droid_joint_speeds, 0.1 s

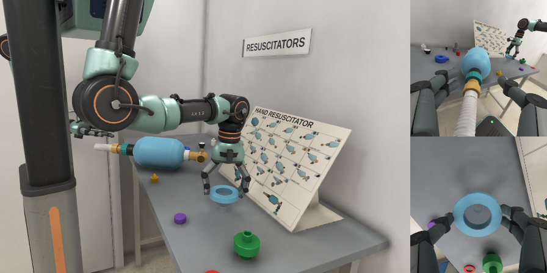R joints -23 5 113 5 -90 36, 290 -250 68, 0 2 -100, 83 -56 -1, 76, tips 0 -50 146, 12 43 146, -12 43 146. L joints -53 32 72 160 -76 -58, 125 313 124, 70 -71 -12, -69 -71 16, 66, tips 0 42 146, 12 -41 147, -12 -41 146. Torso joints 937. Base. Camera -156 -740 396, 58 77 -25, 81 -59 4

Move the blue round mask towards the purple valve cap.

[0.02, 0.00, -0.08, 0.00, 0.07, -0.01, 0.51, 0.000, 0.000, 0.000, 0.000, 0.000, 0.000, 0.000, 0.000, 0.000, 0.00, 0.00, 0.00, 0.00, 0.00, 0.00, 0.48, 0.000, 0.000, 0.000, 0.000, 0.000, 0.000, 0.000, 0.000, 0.000, 0.000, 0.000, 0.000, 0.00]
